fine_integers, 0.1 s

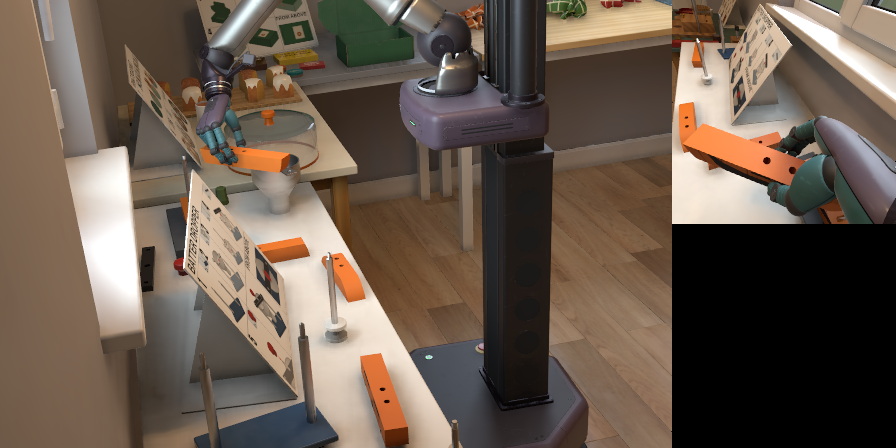R 526 -37 959, -34 25 -91, 61 79 -1, 30, tips 15 24 124, 24 68 125, 6 69 125, -10 43 56, -22 41 51. Base. Camera 580 1911 1668, -12 -90 -42, -98 17 -8
52648,-3717,95862,-8759,-25767,-1862,2989,1464,2353,12402,2351,6824,12549,617,6860,12476,-1004,4295,5577,-2187,4117,5103,0,0,0

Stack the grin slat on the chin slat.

57967,-6779,98799,-13109,-24083,-2820,1517,1878,5589,11227,2172,5054,11930,551,5299,11878,-1017,4325,5567,-2144,4118,5099,0,22,-1
